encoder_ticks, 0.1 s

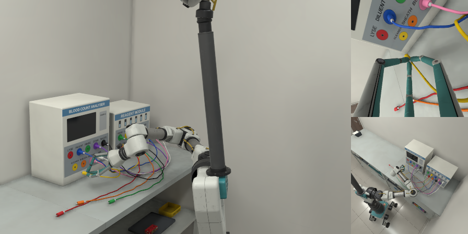R joints 100 71 -74 130 -131 80 68, 631 -281 983, 82 -12 -56, -56 9 -83, 4, tips 0 -7 198, 8 5 199, -8 4 199. Torso joints 222. Base. Camera -2 1280 1660, 15 -96 -23, -98 -17 6
3188,2857,1203,3533,559,2963,2826,4,0,-7,198,8,5,199,-8,4,199,222,0,0,2048

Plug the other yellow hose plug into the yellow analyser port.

3186,2813,1202,3500,511,3058,2900,0,0,1,195,-6,-3,193,6,-4,193,222,0,0,2048
